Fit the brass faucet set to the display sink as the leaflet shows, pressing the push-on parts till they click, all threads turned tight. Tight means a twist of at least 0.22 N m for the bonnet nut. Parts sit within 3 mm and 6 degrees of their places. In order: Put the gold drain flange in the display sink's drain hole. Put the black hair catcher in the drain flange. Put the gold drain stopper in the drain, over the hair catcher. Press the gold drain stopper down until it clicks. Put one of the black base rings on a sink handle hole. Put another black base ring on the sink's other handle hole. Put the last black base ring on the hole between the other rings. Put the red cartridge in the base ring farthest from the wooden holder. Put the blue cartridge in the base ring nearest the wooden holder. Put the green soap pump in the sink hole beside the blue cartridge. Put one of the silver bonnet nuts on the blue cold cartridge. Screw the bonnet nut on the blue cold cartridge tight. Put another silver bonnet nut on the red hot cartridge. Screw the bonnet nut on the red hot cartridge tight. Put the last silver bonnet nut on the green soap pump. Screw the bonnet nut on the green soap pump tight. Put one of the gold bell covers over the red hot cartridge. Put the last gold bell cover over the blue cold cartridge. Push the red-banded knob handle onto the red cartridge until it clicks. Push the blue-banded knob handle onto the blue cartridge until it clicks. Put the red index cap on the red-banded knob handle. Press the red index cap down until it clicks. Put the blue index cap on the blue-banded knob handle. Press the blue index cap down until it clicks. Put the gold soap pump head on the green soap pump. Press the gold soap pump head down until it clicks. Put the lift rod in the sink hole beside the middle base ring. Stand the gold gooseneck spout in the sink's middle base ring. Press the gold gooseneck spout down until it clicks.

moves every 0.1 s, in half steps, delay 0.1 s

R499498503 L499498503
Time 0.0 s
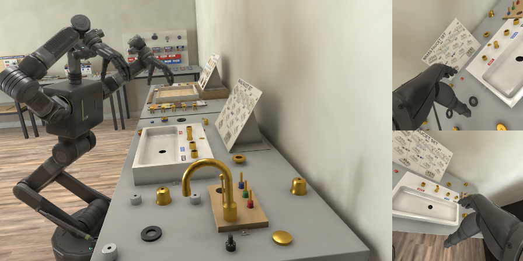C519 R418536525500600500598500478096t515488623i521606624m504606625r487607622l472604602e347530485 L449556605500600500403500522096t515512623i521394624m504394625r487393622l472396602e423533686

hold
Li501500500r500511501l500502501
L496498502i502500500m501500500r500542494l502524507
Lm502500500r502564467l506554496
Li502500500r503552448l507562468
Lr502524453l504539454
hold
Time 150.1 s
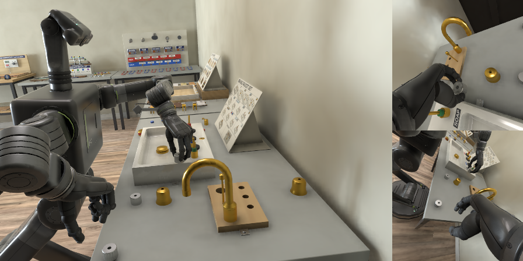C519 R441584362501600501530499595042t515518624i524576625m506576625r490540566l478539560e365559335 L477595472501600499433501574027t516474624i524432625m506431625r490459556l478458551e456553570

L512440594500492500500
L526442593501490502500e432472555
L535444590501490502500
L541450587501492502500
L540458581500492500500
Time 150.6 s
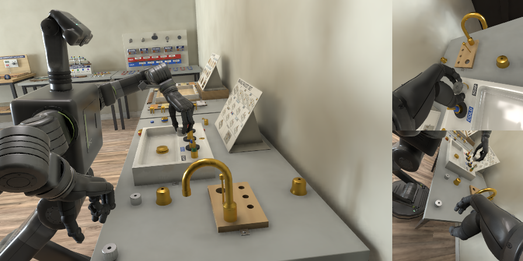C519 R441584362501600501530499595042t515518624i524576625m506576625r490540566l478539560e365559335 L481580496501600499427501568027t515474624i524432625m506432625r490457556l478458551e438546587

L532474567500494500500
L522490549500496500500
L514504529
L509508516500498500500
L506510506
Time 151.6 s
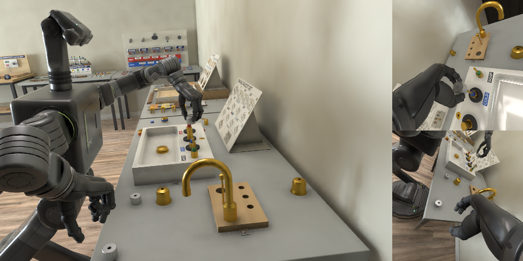C519 R441584362501600501530499595042t515518624i524576625m506576625r490540566l478539560e365559335 L488577512501600499423501564027t515474624i524432625m506432625r490457556l478458551e429548592

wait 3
L498514501501500502500
L496530500
L498542501
L501542502
L501536502
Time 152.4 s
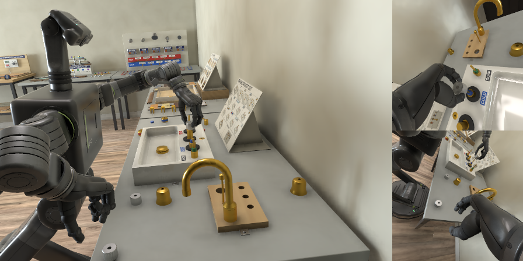C519 R441584362501600501530499595042t515518624i524576625m506576625r490540566l478539560e365559335 L488583511500600500423500564027t515474624i524432625m506432625r490457556l478458551e429550592

L501526502
L501518502
L501512502
hold
hold
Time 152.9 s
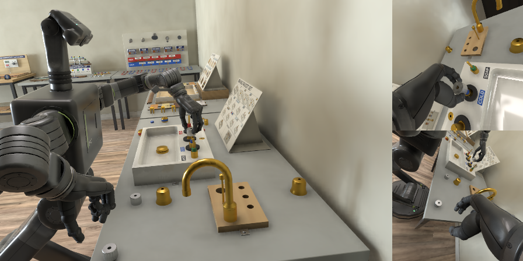C519 R441584362501600501530499595042t515518624i524576625m506576625r490540566l478539560e365559335 L488589511500600500423500564027t515474624i524432625m506432625r490457556l478458551e428553593

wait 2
L503500501
L503502501
L503504501
L501506502
L501506502
L501506502e498496501
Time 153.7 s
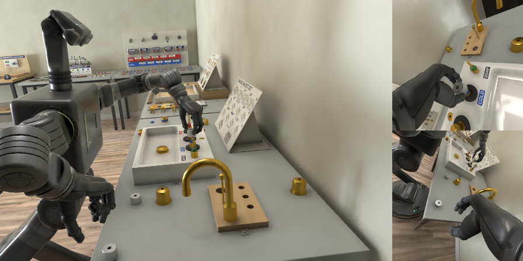C519 R441584362501600501530499595042t515518624i524576625m506576625r490540566l478539560e365559335 L488590511500600500423500564027t515474624i524432625m506432625r490457556l478458551e428553593

L501508502e501494497
L501510502
L502510504
L502510504
L502510504
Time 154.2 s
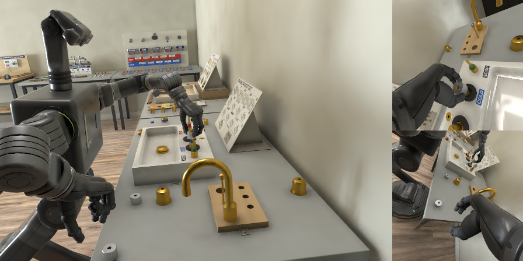C519 R441584362501600501530499595042t515518624i524576625m506576625r490540566l478539560e365559335 L488592512500600500423500564027t515474624i524432625m506431625r490457556l478458551e428553593

L502508504
L502508504
L502510504
L501510502
L501510502
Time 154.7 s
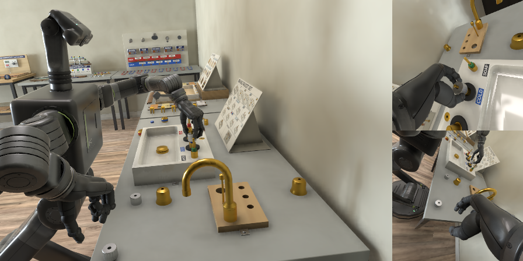C519 R441584362501600501530499595042t515518624i524576625m506576625r490540566l478539560e365559335 L488595512500600500423500564027t515474624i524432625m506432625r490457556l478458551e427554593

L501510502
L501510502
L501510502
L501510502
L501510502
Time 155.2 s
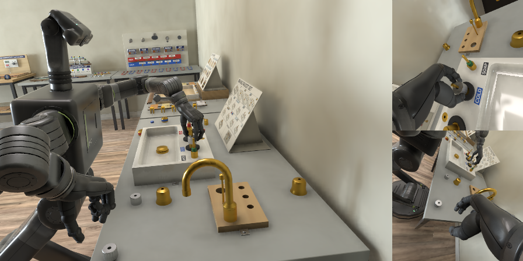C519 R441584362501600501530499595042t515518624i524576625m506576625r490540566l478539560e365559335 L488598512500600500423500564027t515474624i524432625m506432625r490457556l478458551e427555593

L501508502
hold
hold
L501502502501536502500t502476493i498512497m500513495
L502502504501572502500t501478494i498511497
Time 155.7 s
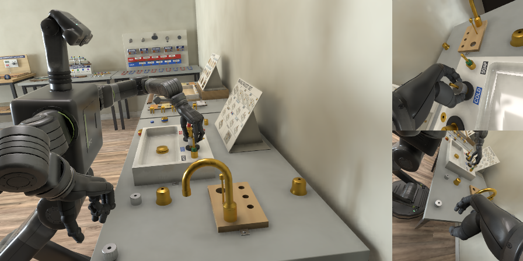C519 R441584362501600501530499595042t515518624i524576625m506576625r490540566l478539560e365559335 L488599512500600500423501564027t515474624i524433625m506432625r490457556l478458551e427556593

L502502504500592500500t501480494i498510497m500512495
L502502504500596500500t500481495i498509498m500511496
L502502504500600500500t500482495m500510496
L504502503498606501500t501478493i499511497m500512495e566512457
L504502503498608501500t501475492i499512496m500514495
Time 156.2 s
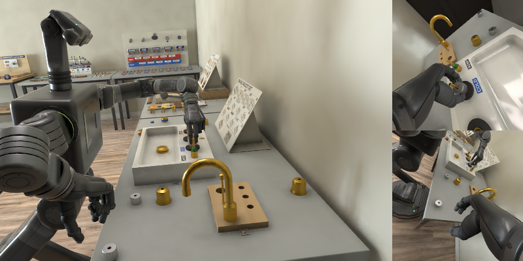C519 R441584362501600501530499595042t515518624i524576625m506576625r490540566l478539560e365559335 L488599512500600501489499599028t516475624i523432625m506432625r490457556l478458551e434559589

L504502503500612500500t501473491i498514496
L504502503501612502500t500485496i498507498m500508497e576498431
L504502503501610502500t500499500i499500500m500501500
L504502503500570500500t500501500i500499500m500499500
L503502501500488500500t500502500i500499500m500499500
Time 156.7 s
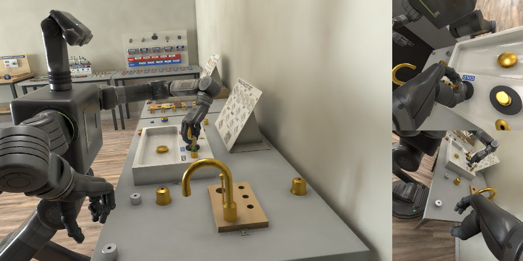C519 R441584362501600501530499595042t515518624i524576625m506576625r490540566l478539560e365559335 L489599512500600500576500565028t516475624i524431625m506431625r490457556l478458551e452560574

L500502504502420499500t499502500i500499500m500498500
L498500505502392499500t500503500i500498500m500497500e429496571
L499498503500388500500t500503500i500498500m500497500
L500496500500386500500i500498500m500498500
L499498498499390498500
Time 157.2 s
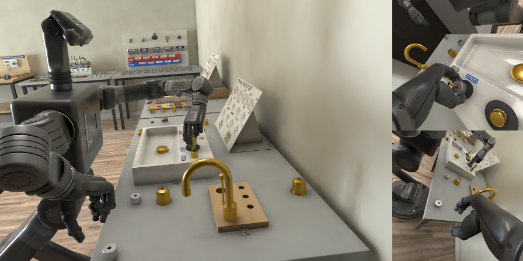C519 R441584363501600501530499595042t515518624i524576625m506576625r490540566l478539560e365559335 L489600513500600501530499596036t516479624i524427625m506427625r490457556l478458551e442560584

L499498498499396498500t500501500m499500500r500502502l500501502e434480543
L500498500497402499500t499501500m500501500r500501504l501502503
L500498500497406499500m500501500r500502507l501502506
L500500500499410498500m501500500l500501503
L502500499500408500500m500499500r500500504e505512497
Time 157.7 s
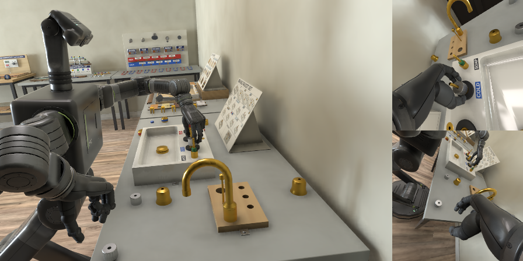C519 R441584362501600501530499595042t515518624i524576625m506576625r490540566l478539560e365559335 L488600512500600501442499581038t515480624i524427625m506427625r490459560l479460554e428556593

L502498499500406500500r500500502l500500502
L504500500500400500500r500500502
L504500500500394500500r500500502
L504500500500390500500t500496500i500504500m500504500r500501502l501501502
L503498501500386500500t500495500m500505500
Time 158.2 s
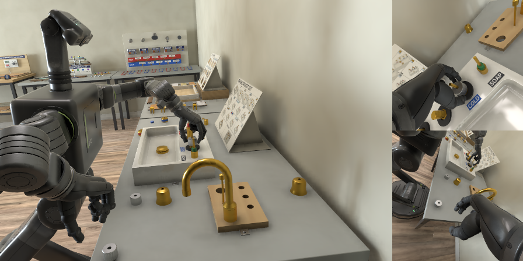C519 R441584362501600501530499595042t515518624i524576625m506576625r490540566l478539560e365559335 L488600512500600500400500509039t515480624i524427625m506426625r490459565l478460558e436558588

L504498503502420499500t500495500i500504500e569492439
L502500504503502501500t500499500i500501500m500501500
L500500504501574502500t501488497i499505499m500505498r500500499
L498500505501608502500t502472491i498512497m499512495r500500497l500499498e412496568
L500500504500612500500t504459483i497519494m499519492l501500497
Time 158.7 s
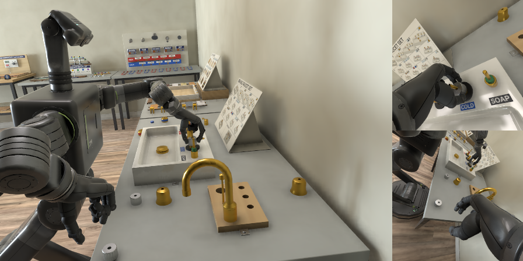C519 R442584362500600501530499595042t515518624i524576625m506576625r490540566l478539560e365559335 L489600511500600500402500479031t516477624i524431625m506430625r490460566l479461559e443558583

L502500504500604500500t502462484i498518494r500500497l501500497
L504500503500598500500t502462483i498520493m500520492r500500497l501500497
L505500502498592501500r500500497
L505500502497592499500t501465485i497518494m500519493r500500497l500500498
L505500502497592499500t500469488i498514496m500515495r500500497l500500498
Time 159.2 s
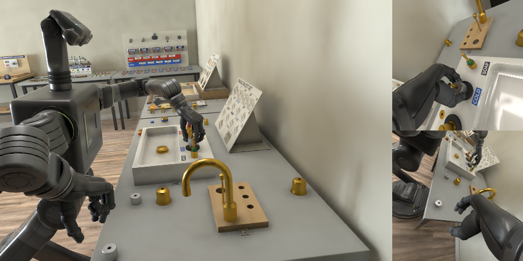C519 R441584362501600501530499595042t515518624i524576625m506576625r490540566l478539560e365559335 L488600512499600501424499565026t517474624i524433625m505432624r490460561l479461555e428557593

L505500502498594501500t498476492i498511497m501512496l500500498
L505500502498598501500t497483495i499507498m501508497r500499497l500499498e546510472
L504500500498604501500t496489497i499505499m501506498
L504500500498610501500t496492498i499503499m500504499
L504500500498612501500t496490497i499504499m500506498r499499499l500499499e578508439
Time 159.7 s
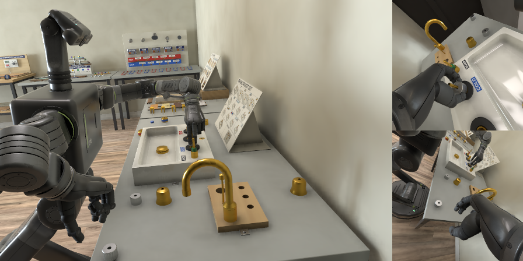C519 R441584362501600501530499595042t515518624i524576625m506576625r490540566l478539560e365559335 L488600512500600501499499600028t517475624i524432625m506431625r490460557l479460552e436560588

L504500500498616501500t497491498m500505499l500499500e579492432
L504500500498614501500t500497500i500501500m500502500r500499500l500500501
L504498498498596501500t501500500i500499500m500499500r501501500l500501501
L504498498499522503500t500501500i500499500m500499500e517496481
L503498501500446500500t499502500i500499500m500498500
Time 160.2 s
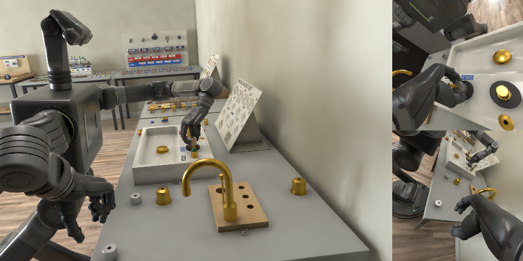C519 R441584362501600501530499595042t515518624i524576625m506576625r490540566l478539560e365559335 L489600512501600500581500559030t517476625i524431625m506430625r490459557l478460552e454560572

L498500505500406500500t499502500i500498500m500497500
L497500504500398500500t500503500i500498500m500497500e432498564
L500498500500400500500i500498500
L502498499499400498500t499502500r500501502l501500502
L500500500497400499500r499499505l500500503e434486545
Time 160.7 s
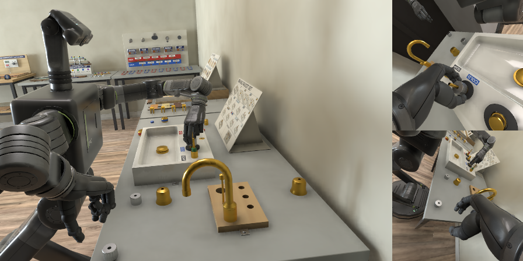C519 R441584363501600501530499595042t515518624i524576625m506576625r490540566l478539560e365559335 L489600512500600501524499597037t517480624i524428625m506427625r491460557l478460552e441559584

L499500503497400499500t498496500i500503500m500503500r499500509l501501507
L499498503499406498500t499494500i500505500m500505500
L500498500500412500500m500505500
L502498499498440501500t500495499i499502499m500502499
Lt502480494i498508498m500508497r500499498l500499498
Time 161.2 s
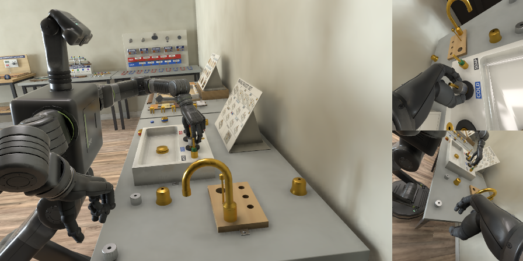C519 R441584362501600501530499595042t515518624i524576625m506576625r490540566l478539560e365559335 L489600512500600501442499581032t515477625i524431625m506430625r490460566l479461559e428556593

Lt504465487i498515496m499515494r500500497l500500497
L503500501500500500500t505459482i498518494m499518492l501500497
Lt505461483i498518494r500500497l501500497
Lt505460482i497520493m500518492r500500497
L503498501500512500500t504462483i497519494m500517493l500500498
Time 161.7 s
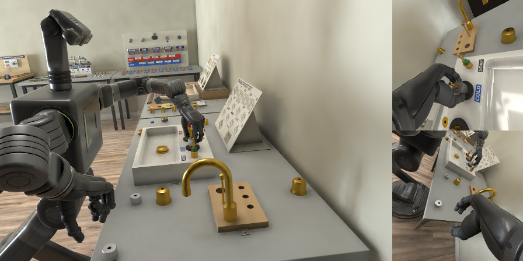C519 R441583363501600501530499595042t515518624i524576625m506576625r490540566l478539560e365559335 L488600512500600500433500574027t515474624i524433625m506432624r490460563l479461556e427555593

L503500501500546500500t503465486i498516495m500515494r500500497l500500498
L503500501501574502500t502473491i498513497m500512496l500499498
L502500499501590502500t501481495i499509498m500508498r500499497l500499498
L502500499498600501500t500486497i499506499m500506499l500499498e553510469
L502500499498602501500t500489498i499504499m500504499r500499498
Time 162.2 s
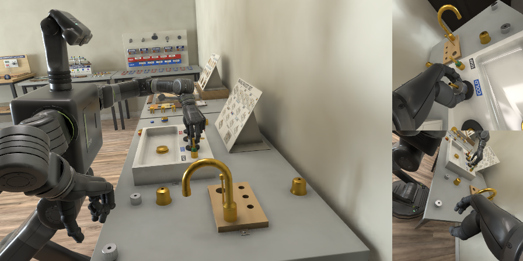C519 R441584362501600501530499595042t515518624i524576625m506576625r490540566l478539560e365559335 L489600512500600501471499596027t515475624i524432625m506432625r490460559l479460553e431557591

L503500501500602500500t500491498i499503499m500503499l500499499
L502500499500602500500t500490498i499504499r499499499
L502500499501602502500t500491498i499504499r500499500e572500436
L500500500501602502500t499497500i500502500m500501500
L501500502501588502500t499501500i500499500m500499500r500501500l500501500
